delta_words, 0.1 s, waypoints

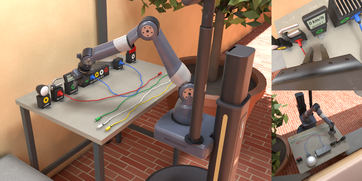R -313 791 1581, -38 86 34, 68 0 73, 26. Base. Camera 886, 0 46 89, 100 -1 0

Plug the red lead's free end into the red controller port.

R right 130 up 14 away 74 tipnear 1 cw 19 B500500500
